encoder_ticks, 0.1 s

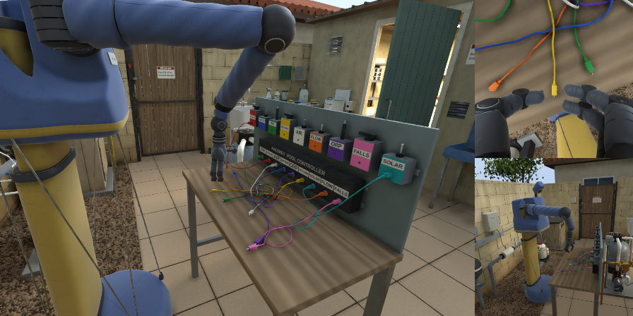R joints 92 20 -127 118 -56 -14 -63, 548 -54 76, -1 0 -100, -41 -91 0, 30, tips 0 -27 158, 15 26 160, -15 26 160. Torso joints 867. Base. Camera 278 -1074 550, 31 89 -33, 94 -33 2
3100,2278,600,3394,1407,1889,1332,30,0,-27,158,15,26,160,-15,26,160,867,0,0,2048

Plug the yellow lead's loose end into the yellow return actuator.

3058,2283,608,3377,1402,1854,1269,30,0,-27,158,15,26,160,-15,26,160,866,0,0,2048
